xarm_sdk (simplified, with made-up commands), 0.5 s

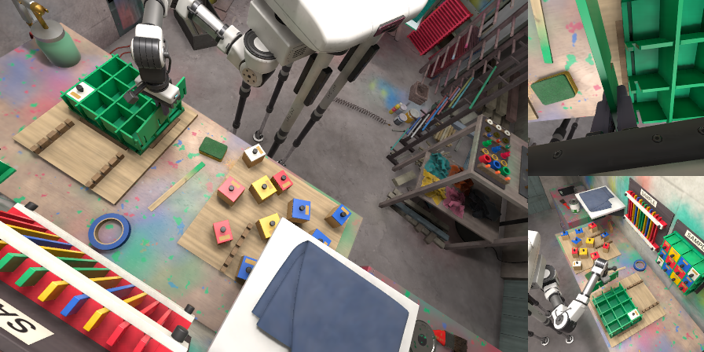R 597 -19 1050, 0 1 -100, 47 -88 -1, 5. Base. Camera 748 466 1753, -38 -16 -91, -78 59 22
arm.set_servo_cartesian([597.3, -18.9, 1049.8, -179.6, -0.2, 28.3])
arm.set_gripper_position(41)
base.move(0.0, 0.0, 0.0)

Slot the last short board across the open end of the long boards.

arm.set_servo_cartesian([619.5, -48.6, 1041.1, -180.0, -0.3, 22.7])
arm.set_gripper_position(4)
base.move(0.1, 0.0, 0.0)
